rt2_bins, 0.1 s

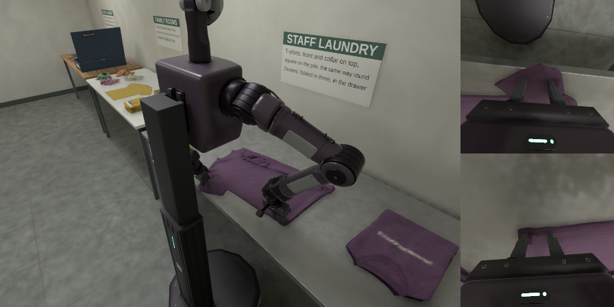R 241 -227 824, 31 2 -95, -7 100 0, 39. L 126 173 825, 31 -1 -95, 1 100 -1, 42. Base. Camera -429 -747 1693, 52 66 -54, 77 -64 -4

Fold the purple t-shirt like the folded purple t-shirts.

0 128 128 127 128 128 128 165 128 128 128 128 128 128 157 128 128 128
